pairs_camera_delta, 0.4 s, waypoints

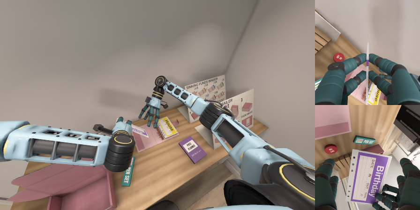R -57 86 574, -38 92 0, 48 20 -86, 112, tips 19 -66 131, 19 66 131, -19 66 131, -19 -66 131. L -166 96 479, -32 -12 94, 46 -89 4, 0, tips 18 7 130, 19 -7 131, -19 -7 130, -19 7 130. Base. Camera 1485, 0 -73 -68

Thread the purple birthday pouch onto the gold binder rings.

R: position x=-40 y=-37 z=-23 rotation rx=-7.0 ry=+8.9 rz=+4.2 thumb thumb_x=+0 thumb_y=+0 thumb_z=+0 index index_x=+0 index_y=+0 index_z=+0 middle middle_x=+0 middle_y=+0 middle_z=+0 ring ring_x=+0 ring_y=+0 ring_z=+0 | L: position x=+0 y=+0 z=+0 grip=+1 thumb thumb_x=+0 thumb_y=-11 thumb_z=-5 index index_x=+0 index_y=+19 index_z=-11 middle middle_x=+0 middle_y=+17 middle_z=-9 ring ring_x=+0 ring_y=-17 ring_z=-9 | base forward=+0 left=+0 turn_left=+0.0
